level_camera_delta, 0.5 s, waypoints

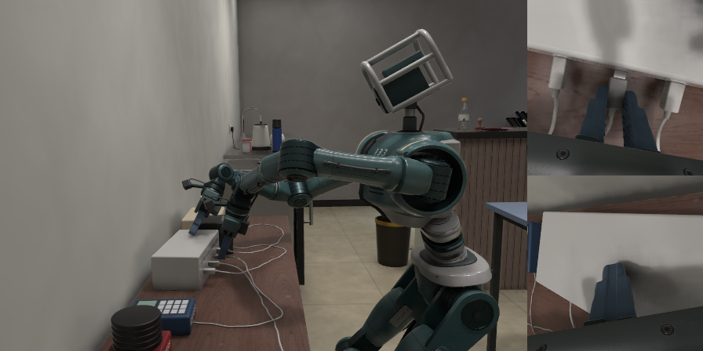R -217 359 1319, -37 72 -59, -30 50 81, 0. L -127 419 1284, -33 94 4, 10 -1 99, 16. Base. Camera 1269, 0 15 99, 100 2 0

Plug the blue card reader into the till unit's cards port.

R506531499502500497500 L484501500501500504484 B500500500
